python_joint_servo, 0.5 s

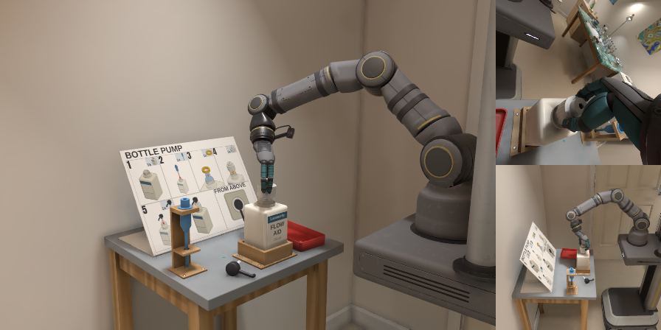R joints 11 41 30 77 13 85 -121, 456 145 990, 0 0 -100, -69 73 0, 39, tips 13 13 104, 18 65 105, 4 65 105. Torso joints 571. Base. Camera -284 938 1263, 70 -69 -20, -70 -71 0
arm.servo_j([0.190, 0.723, 0.524, 1.338, 0.225, 1.476, -2.108])
arm.gripper.move(0.039)
arm.move_thumb(0.013, 0.013, 0.104)
arm.move_index(0.018, 0.065, 0.105)
arm.move_middle(0.004, 0.065, 0.105)
torso.move(0.571)
base.move(0.000, 0.000, 0.000)

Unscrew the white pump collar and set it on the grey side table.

arm.servo_j([0.191, 0.706, 0.528, 1.332, 0.232, 1.494, -2.096])
arm.gripper.move(0.024)
arm.move_thumb(0.015, 0.040, 0.097)
arm.move_index(0.017, 0.047, 0.101)
arm.move_middle(0.004, 0.054, 0.102)
